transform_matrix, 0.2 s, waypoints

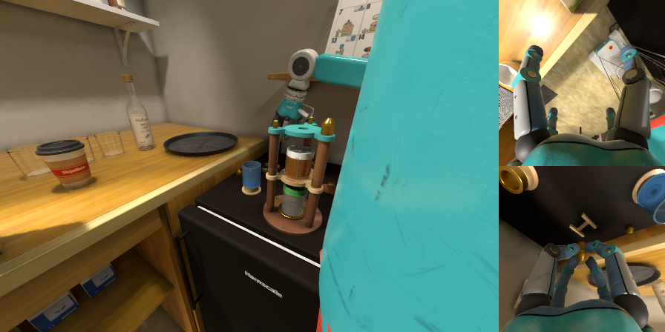R 328 -619 157, 25 -18 -95, 94 26 20, 17, tips 0 -14 123, 15 0 124, 0 16 123, -15 0 123. L 477 104 287, 0 0 -100, 0 -100 0, 126, tips 0 73 123, 73 0 123, 0 -73 123, -73 0 123. Base. Head -58 25. Camera 125 -78 303, 48 -77 -42, -85 -53 0
right matrix: -0.215 0.943 0.255 0.328 0.948 0.264 -0.177 -0.619 -0.234 0.204 -0.951 0.157; gripper: 0.017; thumb: 0.000 -0.014 0.123; index: 0.015 0.000 0.124; middle: 0.000 0.016 0.123; ring: -0.015 0.000 0.123
left matrix: 1.000 0.000 -0.002 0.477 0.000 -1.000 0.000 0.104 -0.002 0.000 -1.000 0.287; gripper: 0.126; thumb: 0.000 0.073 0.123; index: 0.073 0.000 0.123; middle: 0.000 -0.073 0.123; ring: -0.073 0.000 0.123
base: 0.000 0.000 0.000
head: -1.010 0.436

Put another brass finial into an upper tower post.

right matrix: -0.371 0.889 0.270 0.313 0.903 0.413 -0.119 -0.603 -0.217 0.199 -0.956 0.175; gripper: 0.002; thumb: 0.000 -0.005 0.119; index: 0.001 0.000 0.117; middle: 0.000 0.005 0.118; ring: -0.002 0.000 0.117
left matrix: 1.000 0.000 -0.001 0.477 0.000 -1.000 0.000 0.104 -0.001 0.000 -1.000 0.287
base: 0.000 0.000 0.001
